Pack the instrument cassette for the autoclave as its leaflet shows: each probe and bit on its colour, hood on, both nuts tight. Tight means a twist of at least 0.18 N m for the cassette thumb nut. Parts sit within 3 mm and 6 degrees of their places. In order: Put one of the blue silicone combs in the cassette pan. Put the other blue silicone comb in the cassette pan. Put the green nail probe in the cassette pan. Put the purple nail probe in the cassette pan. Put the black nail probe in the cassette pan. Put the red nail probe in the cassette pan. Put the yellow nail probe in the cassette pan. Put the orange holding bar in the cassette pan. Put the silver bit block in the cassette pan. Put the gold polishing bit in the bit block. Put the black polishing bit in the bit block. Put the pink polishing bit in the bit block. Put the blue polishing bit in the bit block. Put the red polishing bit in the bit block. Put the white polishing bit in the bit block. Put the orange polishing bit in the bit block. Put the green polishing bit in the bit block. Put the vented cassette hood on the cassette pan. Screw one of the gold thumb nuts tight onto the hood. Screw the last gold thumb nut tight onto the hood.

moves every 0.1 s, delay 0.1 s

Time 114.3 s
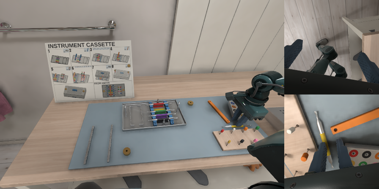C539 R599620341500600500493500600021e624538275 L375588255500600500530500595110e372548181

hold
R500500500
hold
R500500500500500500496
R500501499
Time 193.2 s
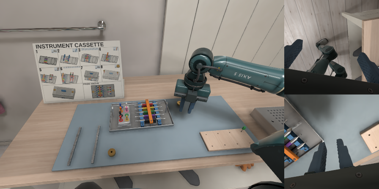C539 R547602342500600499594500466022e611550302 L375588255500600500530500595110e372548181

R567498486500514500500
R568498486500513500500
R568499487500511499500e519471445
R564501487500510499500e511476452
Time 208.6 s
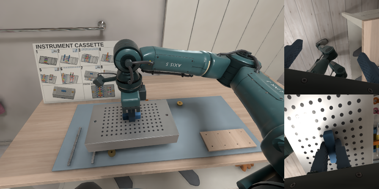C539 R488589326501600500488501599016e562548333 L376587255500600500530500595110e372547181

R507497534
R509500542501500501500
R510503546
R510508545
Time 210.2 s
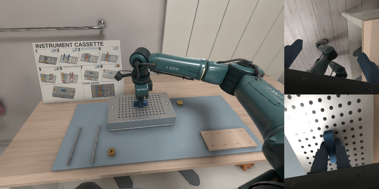C539 R494607356500600500488500599016e566555332 L375587255500600500530500595110e372547181

hold
R500503500500500500510
hold
R500503500
hold
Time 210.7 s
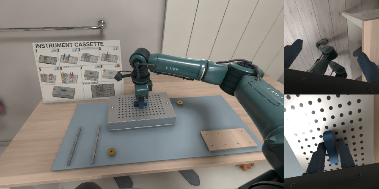C539 R494607356500600500488500599026e566555331 L375587255500600500530500595110e372547181

R500498500
R500491500
R498483497500495500514
R496479491500486500500
R491482483500473500500
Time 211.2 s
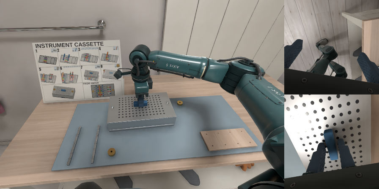C539 R494602355500600500482500598031e565552332 L375587255500600500530500595110e372547181

R486490474500461500500
R483498470500454500500
R484502471500451500500
R485504473500450500500
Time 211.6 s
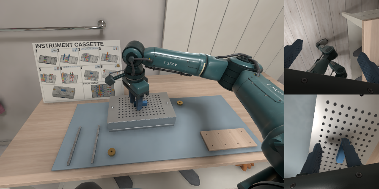C539 R488598344500600500429500571040e562552333 L375587255500600500530500595110e372547181

R486505474500451500500
R487505475500451500500e487497502
R487505475500451500500
R487504476500451500500
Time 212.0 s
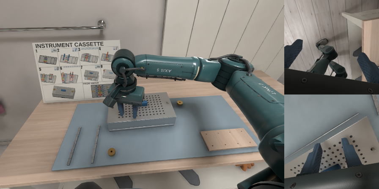C539 R482600332500600500400500503040e557551333 L375587255500600500530500595110e372547181

R487505476500451500500
R486506475500451500500
R486507474500451500500
R486509473500451500500
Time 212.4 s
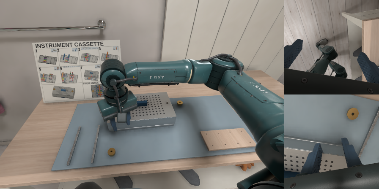C539 R476603321500600500424500435040e550552334 L375587255500600500530500595110e372547181

R485512472500450500500
R486515475500456500500
R489519481500466500500
R494515489500479500500
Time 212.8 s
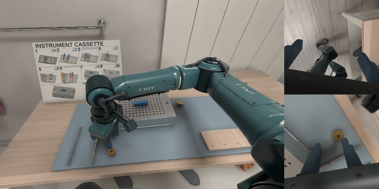C539 R470608310500600500484500401040e541555333 L375587255500600500530500595110e372547181

R498507496500491500500
hold
R500500500
hold
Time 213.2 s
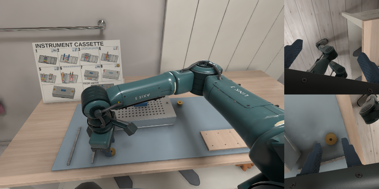C539 R469611308500600500497500400040e540555333 L375587255500600500530500595110e372547181

R500507501500499500500
R499518502500497500500
R499523502500497500500
R499521501
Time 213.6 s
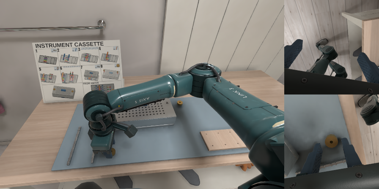C539 R469618309500600500500500400040e540558332 L375587255500600500530500595110e372547181

R500514500500499500460
R500506500500500500500
hold
hold
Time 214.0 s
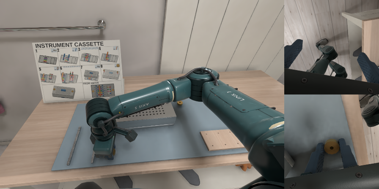C539 R469621309500600500500500400026e540560332 L375587255500600500530500595110e372547181

hold
hold
R500495501
R500486502500502500500
R498477509500505500500
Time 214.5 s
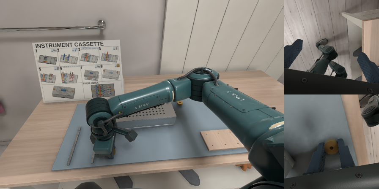C539 R469620309500600500500500400025e540559332 L375587255500600500530500595110e372547181

R496470521500509500500
R494467535500513500500
R493468546500517500500
R492471553500521500500
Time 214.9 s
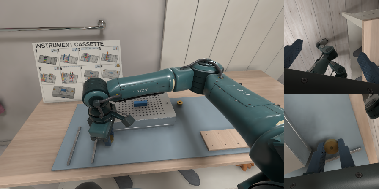C539 R467607321500600500484500401025e541551333 L375587255500600500530500595110e372547181

R491474555500522500500
R490480554500519500500
R491487551501516500500
R494498540501512500500
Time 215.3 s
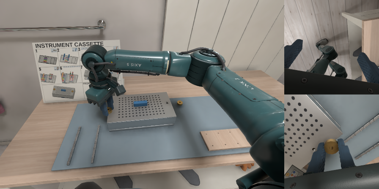C539 R463597344501600499455499411025e536546333 L375587255500600500530500595110e372547181

R496509525501508501500
R497512512501504501500
R499507504
hold
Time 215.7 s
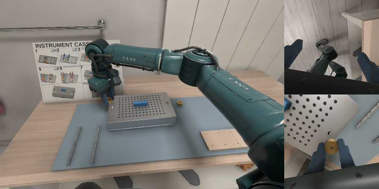C539 R461600354500600499446499416025e533547333 L375587255500600500530500595110e372547181

hold
hold
R505505496
R510510492500500499500
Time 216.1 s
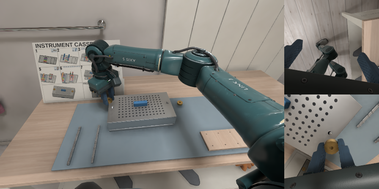C539 R461600354500600500446500416025e535548333 L375587255500600500530500595110e372547181

R508510494
R502507498
R500507500
R500507500500504500500
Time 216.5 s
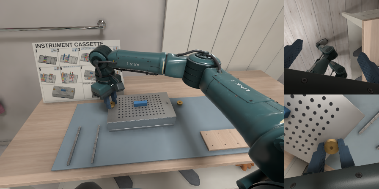C539 R464604352500600500446500416025e537550333 L375587255500600500530500595110e372547181

R500504500500524500500
R500501500500545500500
R500501500500555500500
R500501500500557500500
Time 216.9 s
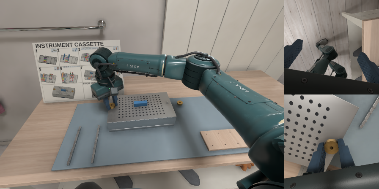C539 R464605352500600500414500449025e536551333 L375587255500600500530500595110e372547181

R500501500500557500500
R500501500500557500500
R500501500500557500500
R500501500500557500500
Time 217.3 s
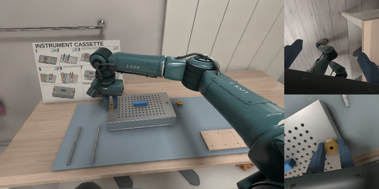C539 R464605352500600500405500532025e537552333 L375587255500600500530500595110e372547181

R500501500500557500500
R499501500500557500500
R499501500500557500500
R499501501500556500500
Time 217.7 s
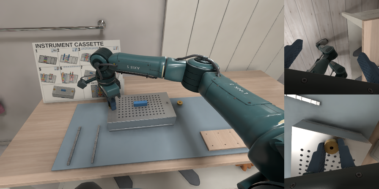C539 R464605352500600500463500593025e537553333 L375587255500600500530500595110e372547181

R499501501500557500500e499508498
R499501501500557500500
R499501501500557500500
R500501501500557500500
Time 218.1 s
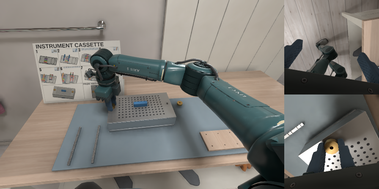C539 R464606352500600500545500589025e536556332 L375587255500600500530500595110e372548181

R500501501500558500500
R500501501500557500500
R500501501500557500500
R500501501500557500500
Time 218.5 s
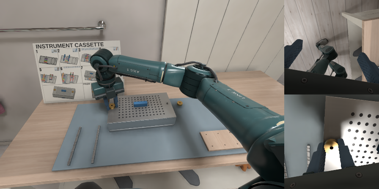C539 R464606352500600500597500523025e536558332 L375588255500600500530500595110e372547181

R500501501500557500500
R500501501500557500500
R500501501500557500500
R501501501500557500500
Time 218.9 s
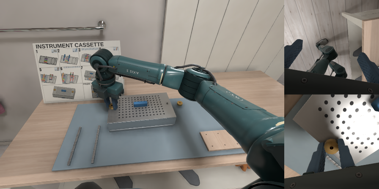C539 R464606352500600500581500441025e535560331 L375588255500600500530500595110e372547181

R501501501500557500500
R501501501500553500500
R501501501500534500500
hold
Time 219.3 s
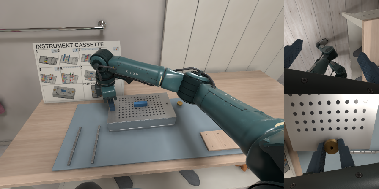C539 R464606352500600500515500401025e535563331 L375588255500600500530500595110e372547181

R501501500500502500500
hold
hold
R501501500500499500510
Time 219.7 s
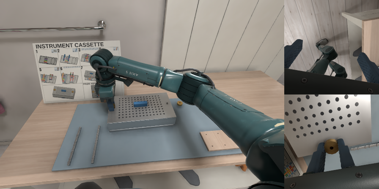C539 R464606352500600500510500401025e535563331 L375588255500600500530500595110e372547181

R501501500500500500508
R501501500500500500500
hold
R499500500500495500500
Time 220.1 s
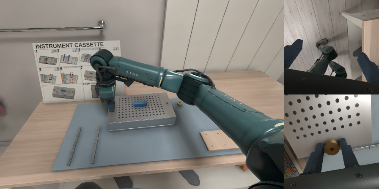C539 R464606352500600500510500401033e535563330 L375587255500600500530500595110e372547181

R499500500500476500500
R500499500500456500500
R500499501500446500500
R500500501500444500500
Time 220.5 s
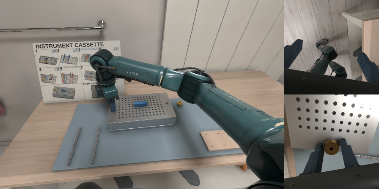C539 R464606352500600500562500421033e535561331 L375587255500600500530500595110e372547181

R500500500500444500500
R500500500500444500500
R500499500500444500500
R500500500500444500500
